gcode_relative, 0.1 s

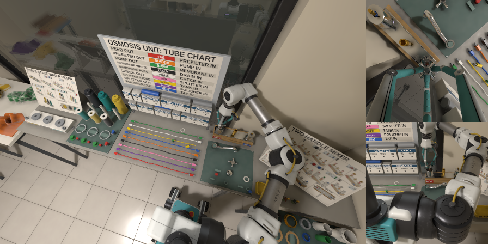R 644 -34 123, 0 0 -100, -38 93 0, 15, tips 0 -17 199, 16 9 200, -6 3 199. Base. Camera 103 19 970, 47 19 -86, 36 -93 0

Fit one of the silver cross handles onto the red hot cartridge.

G91 G1 X-0.2 Y-0.2 Z-1.8 A0.0 B0.0 C0.0 S0.4
